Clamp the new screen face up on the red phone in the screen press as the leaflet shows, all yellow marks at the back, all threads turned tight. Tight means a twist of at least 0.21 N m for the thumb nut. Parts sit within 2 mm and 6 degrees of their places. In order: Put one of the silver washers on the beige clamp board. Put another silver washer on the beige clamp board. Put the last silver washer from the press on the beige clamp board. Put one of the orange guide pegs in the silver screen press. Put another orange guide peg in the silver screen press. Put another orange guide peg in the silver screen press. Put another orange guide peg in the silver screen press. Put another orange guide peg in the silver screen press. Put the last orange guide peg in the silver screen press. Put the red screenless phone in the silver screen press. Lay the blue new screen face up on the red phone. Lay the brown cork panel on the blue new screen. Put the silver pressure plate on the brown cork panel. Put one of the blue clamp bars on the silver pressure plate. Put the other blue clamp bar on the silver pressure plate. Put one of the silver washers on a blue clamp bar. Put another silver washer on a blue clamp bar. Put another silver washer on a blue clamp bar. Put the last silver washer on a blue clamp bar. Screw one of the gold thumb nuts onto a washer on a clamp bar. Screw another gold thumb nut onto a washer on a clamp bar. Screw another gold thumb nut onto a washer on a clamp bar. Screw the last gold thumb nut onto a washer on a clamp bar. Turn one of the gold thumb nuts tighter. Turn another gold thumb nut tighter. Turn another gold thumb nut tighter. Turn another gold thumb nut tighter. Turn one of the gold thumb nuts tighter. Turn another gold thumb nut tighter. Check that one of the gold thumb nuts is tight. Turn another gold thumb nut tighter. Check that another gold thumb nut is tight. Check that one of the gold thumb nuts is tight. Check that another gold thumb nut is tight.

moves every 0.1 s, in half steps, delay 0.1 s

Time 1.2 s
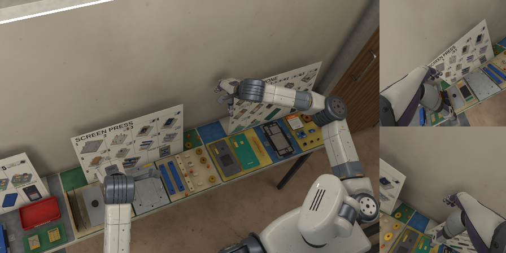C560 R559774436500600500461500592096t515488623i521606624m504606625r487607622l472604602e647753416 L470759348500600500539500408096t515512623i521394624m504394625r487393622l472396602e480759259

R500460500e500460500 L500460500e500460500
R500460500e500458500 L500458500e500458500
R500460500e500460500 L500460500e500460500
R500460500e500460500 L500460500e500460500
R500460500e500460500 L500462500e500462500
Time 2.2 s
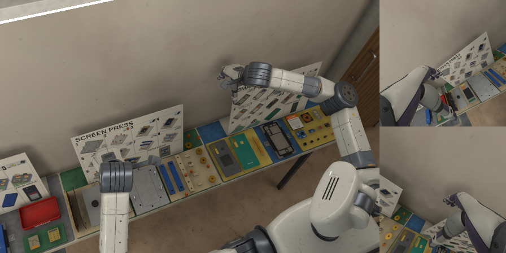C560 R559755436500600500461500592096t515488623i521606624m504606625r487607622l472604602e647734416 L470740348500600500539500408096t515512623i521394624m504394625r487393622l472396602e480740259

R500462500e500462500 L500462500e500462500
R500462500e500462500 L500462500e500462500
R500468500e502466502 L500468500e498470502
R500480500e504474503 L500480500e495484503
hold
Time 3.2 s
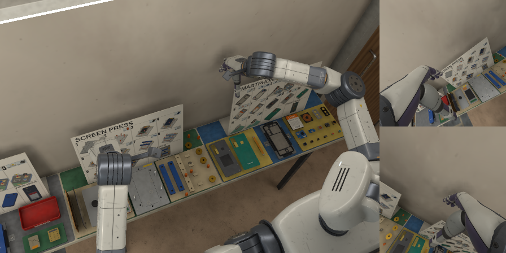C560 R559746436500600500461500592096t515488623i521606624m504606625r487607622l472604602e647725416 L470731348500600500539500408096t515512623i521394624m504394625r487393622l472396602e480732259

L500502500
L495516503498498498500
L491538509496494497500
L485568516495492495500
L484594522493490495500
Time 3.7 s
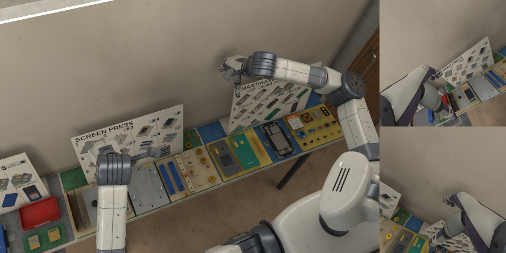C560 R559746436500600500461500592096t515488623i521606624m504606625r487607622l472604602e647725416 L469736349501600499541498409096t515512623i521394624m504394625r487393622l472396602e479736260

L491618529489490494500e490570523
L502636539489490494500e493582531
L520648550489492494500e496590540
L539658559488496496500e500598549
L564658569490500498500e506604562
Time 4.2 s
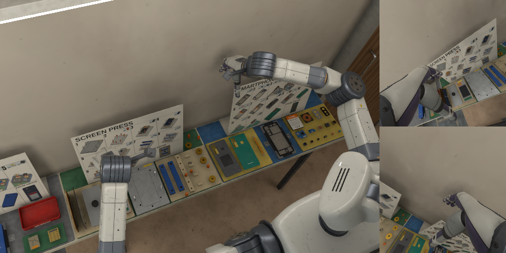C560 R558746436500600500461500592096t515488623i521606624m504606625r487607622l472604602e647725416 L469767357507599490548488413096t515512623i521394624m504394625r487393622l472396602e478756268

L589650577492506501500e513606573
L611634579498510502500
L631618580502514502500
L645598578506516503500e533586582
L648574572509520506500e535572583
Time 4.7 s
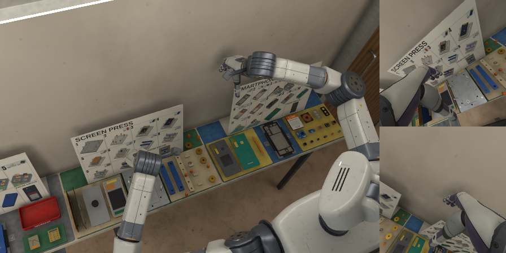C560 R558746436500600500461500592096t515488623i521606624m504606625r487607622l472604602e647725416 L493800376506599486542485410096t515512623i521394624m504394625r487393622l472396602e483780287

L650556563511520506500e536560579
L642538551514520504500e537552571
L627522541514518502500e535540562
L606512531514516500500e531530549
L580506521510512500500e523522536
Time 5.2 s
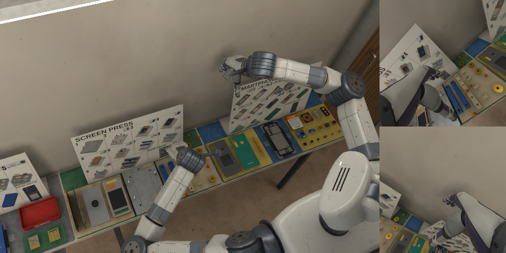C560 R559746436500600500461500592096t515488623i521606624m504606625r487607622l472604602e647725416 L527811390500600495527496404096t515512623i521394624m504394625r487393622l472396602e491791304

L553504513508508499500e517514523
L528502504
hold
hold
L500500500
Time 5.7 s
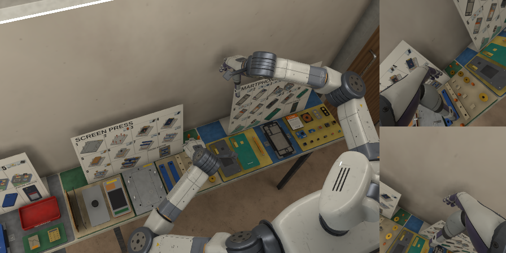C560 R559746436500600500461500592096t515488623i521606624m504606625r487607622l472604602e647725416 L536811392500600500523500403096t515512623i521394624m504394625r487393622l472396602e493793307

hold
R504506499
R519528495500498500500
R538554488500496500500
R555576483500494500500
R564588480500494500500
